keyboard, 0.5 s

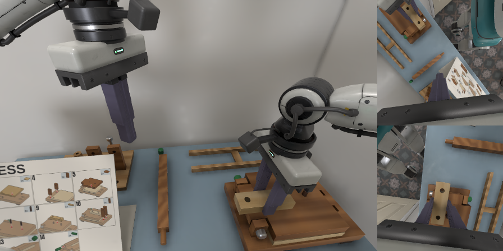R 178 376 240, -1 100 0, -11 0 99, 39. L -116 200 264, 1 100 0, -40 1 -91, 0. Base. Camera 528, 0 56 83, 100 0 0

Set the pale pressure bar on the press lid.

R> d96 f14 w45 x39
